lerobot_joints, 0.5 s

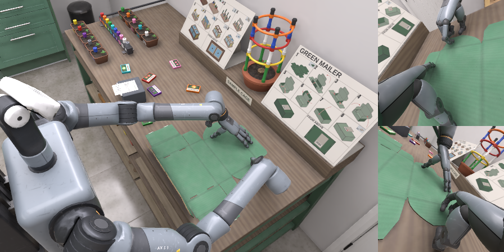R joints 47 24 -19 60 67 -67 -47, 717 -146 802, 7 12 -99, 51 85 14, 23, tips 16 20 107, 26 73 108, 6 44 75, -13 40 67. L joints 58 18 -38 55 54 -67 -12, 714 63 803, -11 10 -99, -71 69 15, 96, tips 16 15 121, 33 -142 97, 6 -158 95, -22 -144 97. Torso joints 590. Base. Camera 145 -531 1819, 35 56 -75, 86 -51 2
{"right_j1.pos": 47.1, "right_j2.pos": 23.9, "right_j3.pos": -18.7, "right_j4.pos": 59.8, "right_j5.pos": 67.3, "right_j6.pos": -66.6, "right_j7.pos": -46.8, "right_grip.pos": 24, "right_thumb_x.pos": 16.5, "right_thumb_y.pos": 19.7, "right_thumb_z.pos": 107.1, "right_index_x.pos": 26.4, "right_index_y.pos": 73.4, "right_index_z.pos": 108.4, "right_middle_x.pos": 5.6, "right_middle_y.pos": 44.1, "right_middle_z.pos": 75.0, "right_ring_x.pos": -13.1, "right_ring_y.pos": 40.1, "right_ring_z.pos": 66.7, "left_j1.pos": 57.5, "left_j2.pos": 18.1, "left_j3.pos": -38.2, "left_j4.pos": 55.4, "left_j5.pos": 53.8, "left_j6.pos": -66.6, "left_j7.pos": -11.9, "left_grip.pos": 100, "left_thumb_x.pos": 16.2, "left_thumb_y.pos": 15.4, "left_thumb_z.pos": 120.8, "left_index_x.pos": 33.3, "left_index_y.pos": -142.5, "left_index_z.pos": 96.6, "left_middle_x.pos": 5.6, "left_middle_y.pos": -157.6, "left_middle_z.pos": 95.4, "left_ring_x.pos": -21.9, "left_ring_y.pos": -144.1, "left_ring_z.pos": 97.1, "t1.pos": 589.6, "forward.pos": 0.0, "left.pos": 0.0, "turn_left.pos": 0.0}

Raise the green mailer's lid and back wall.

{"right_j1.pos": 47.7, "right_j2.pos": 22.6, "right_j3.pos": -19.2, "right_j4.pos": 58.6, "right_j5.pos": 66.9, "right_j6.pos": -65.5, "right_j7.pos": -46.5, "right_grip.pos": 23, "right_thumb_x.pos": 17.8, "right_thumb_y.pos": 19.5, "right_thumb_z.pos": 108.0, "right_index_x.pos": 26.3, "right_index_y.pos": 73.5, "right_index_z.pos": 108.5, "right_middle_x.pos": 5.6, "right_middle_y.pos": 44.2, "right_middle_z.pos": 75.0, "right_ring_x.pos": -13.1, "right_ring_y.pos": 40.1, "right_ring_z.pos": 66.0, "left_j1.pos": 57.6, "left_j2.pos": 17.4, "left_j3.pos": -38.5, "left_j4.pos": 53.0, "left_j5.pos": 54.6, "left_j6.pos": -65.7, "left_j7.pos": -13.3, "left_grip.pos": 100, "left_thumb_x.pos": 17.6, "left_thumb_y.pos": 13.6, "left_thumb_z.pos": 122.1, "left_index_x.pos": 33.2, "left_index_y.pos": -142.4, "left_index_z.pos": 97.1, "left_middle_x.pos": 5.6, "left_middle_y.pos": -147.7, "left_middle_z.pos": 105.9, "left_ring_x.pos": -21.9, "left_ring_y.pos": -143.1, "left_ring_z.pos": 98.3, "t1.pos": 588.3, "forward.pos": 0.1, "left.pos": 0.0, "turn_left.pos": 0.0}
